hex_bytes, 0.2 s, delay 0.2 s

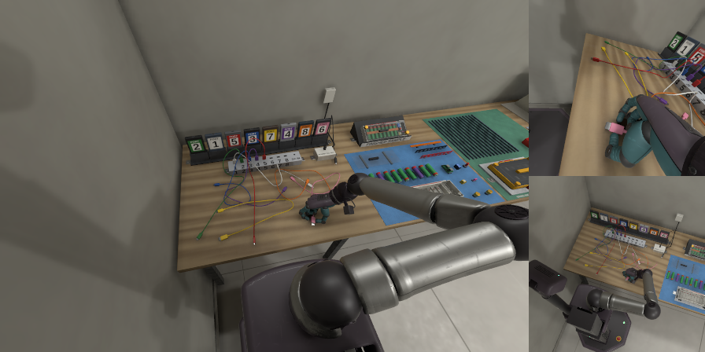R 185 766 368, -9 95 -29, -96 0 29, 13, tips 18 27 107, 19 65 108, 7 45 62, -10 43 56, -22 42 51. Base. Camera 762, 0 79 61, 100 0 0

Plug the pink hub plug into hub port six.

7D38097E98068F37C8DB4800800800800800800800800800800800800800800800800800800
